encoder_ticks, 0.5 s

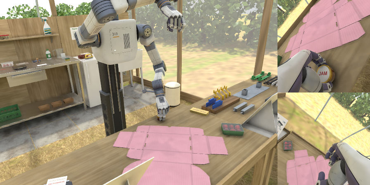R joints 114 4 -82 88 -103 97 -97, 511 100 573, 0 0 -100, 100 0 0, 24, tips 16 20 106, 16 75 107, 6 43 74, -10 40 66, -22 39 60. L joints -5 30 -41 110 5 -55 26, 367 108 20, -5 2 -100, -91 42 5, 41, tips 15 -16 124, 24 -72 125, 7 -72 126, -10 -40 61, -21 -40 56. Torso joints 861. Base. Camera 1261 -674 669, -77 53 -36, 59 81 -7
3350,2091,1119,3050,878,3151,940,24,16,20,106,16,75,107,6,43,74,-10,40,66,-22,39,60,1995,2388,1577,3305,2101,1423,2341,41,15,-16,124,24,-72,125,7,-72,126,-10,-40,61,-21,-40,56,861,0,0,2048

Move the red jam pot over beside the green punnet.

3350,2091,1119,3050,878,3151,940,24,16,20,107,16,75,107,6,43,75,-10,40,66,-21,39,60,2000,2401,1584,3352,2117,1380,2339,26,15,-25,123,23,-67,124,7,-67,124,-10,-41,57,-21,-41,51,861,0,0,2048
